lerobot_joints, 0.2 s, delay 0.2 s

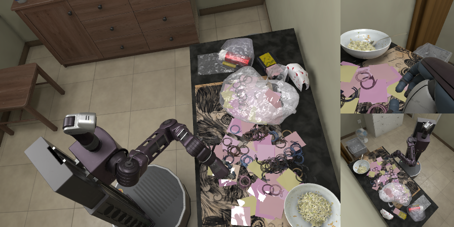R joints 61 -16 56 131 115 81 -154, 372 -446 140, 47 -24 -85, -42 -91 3, 6, tips 15 26 90, 15 52 91, 5 37 62, -8 34 56, -18 33 50. Torso joints 503. Camera 94 -759 1375, 21 49 -84, 69 -69 -23
{"j1.pos": 60.8, "j2.pos": -16.5, "j3.pos": 55.6, "j4.pos": 131.1, "j5.pos": 114.7, "j6.pos": 80.6, "j7.pos": -153.9, "grip.pos": 7, "thumb_x.pos": 14.7, "thumb_y.pos": 26.0, "thumb_z.pos": 89.9, "index_x.pos": 14.9, "index_y.pos": 51.8, "index_z.pos": 91.3, "middle_x.pos": 5.3, "middle_y.pos": 36.5, "middle_z.pos": 61.9, "ring_x.pos": -8.1, "ring_y.pos": 33.8, "ring_z.pos": 55.5, "little_x.pos": -18.1, "little_y.pos": 32.7, "little_z.pos": 49.9, "t1.pos": 503.4}

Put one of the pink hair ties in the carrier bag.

{"j1.pos": 56.7, "j2.pos": -16.8, "j3.pos": 59.3, "j4.pos": 127.6, "j5.pos": 116.5, "j6.pos": 80.7, "j7.pos": -154.0, "grip.pos": 10, "thumb_x.pos": 14.2, "thumb_y.pos": 24.7, "thumb_z.pos": 89.8, "index_x.pos": 14.6, "index_y.pos": 53.7, "index_z.pos": 91.9, "middle_x.pos": 4.6, "middle_y.pos": 36.6, "middle_z.pos": 61.8, "ring_x.pos": -8.0, "ring_y.pos": 33.7, "ring_z.pos": 55.9, "little_x.pos": -17.7, "little_y.pos": 32.2, "little_z.pos": 49.6, "t1.pos": 502.6}
